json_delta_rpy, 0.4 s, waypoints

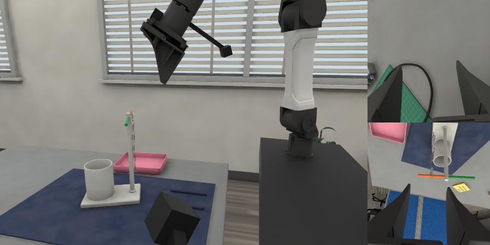R 390 -114 1074, 49 20 -85, -38 93 0, 50. L 296 324 885, 74 -14 -65, -54 -69 -47, 75. Camera 188 390 1106, 29 -93 -24, -95 -30 1

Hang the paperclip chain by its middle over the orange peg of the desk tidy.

{"right": {"position": {"x": -1.3, "y": -0.8, "z": 0.2}, "rotation": {"roll": 0.5, "pitch": -0.4, "yaw": -0.2}}}
